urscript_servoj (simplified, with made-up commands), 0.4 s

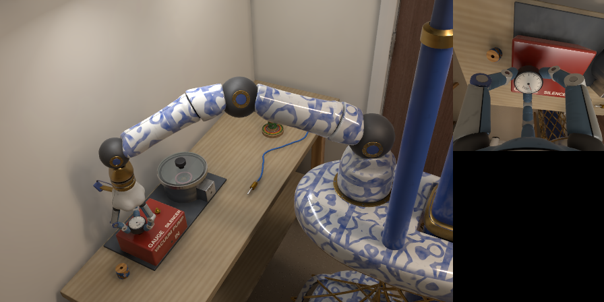R joints -22 63 30 53 -28 69 159, 567 361 117, 0 1 -100, -36 -93 -1, 42, tips 0 -28 146, 25 14 146, -28 14 146. Torso joints 566. Base. Camera -144 919 1066, 44 -63 -64, -86 -51 -9
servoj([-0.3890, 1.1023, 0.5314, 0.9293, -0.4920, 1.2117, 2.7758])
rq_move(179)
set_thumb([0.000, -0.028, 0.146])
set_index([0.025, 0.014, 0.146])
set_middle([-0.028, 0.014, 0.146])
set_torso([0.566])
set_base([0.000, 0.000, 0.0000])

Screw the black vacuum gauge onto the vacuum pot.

servoj([-0.3796, 1.0988, 0.5480, 0.9380, -0.5071, 1.2135, 2.8858])
rq_move(205)
set_thumb([0.000, -0.009, 0.139])
set_index([0.002, 0.003, 0.135])
set_middle([-0.004, 0.003, 0.136])
set_base([0.000, 0.000, 0.0002])
